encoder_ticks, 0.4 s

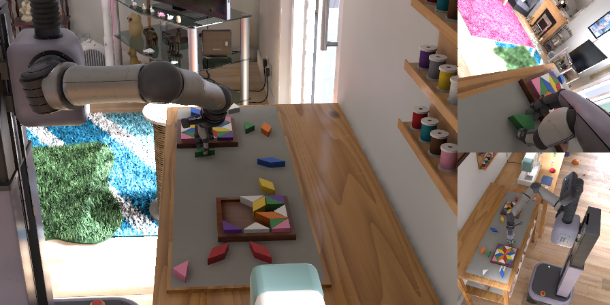R joints 104 28 57 102 -46 -37 -62, 412 51 27, 0 0 -100, -26 97 0, 22, tips 13 22 105, 20 57 106, 5 57 105, -8 34 55. Torso joints 716. Base. Camera 407 -1634 839, 4 90 -44, 100 -5 -1
3229,2367,2699,3203,1529,1626,1345,22,13,22,105,20,57,106,5,57,105,-8,34,55,716,0,0,2048

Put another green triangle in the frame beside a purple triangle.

3229,2367,2699,3203,1529,1626,1345,5,13,29,103,20,54,105,5,54,105,-8,34,53,716,0,0,2048
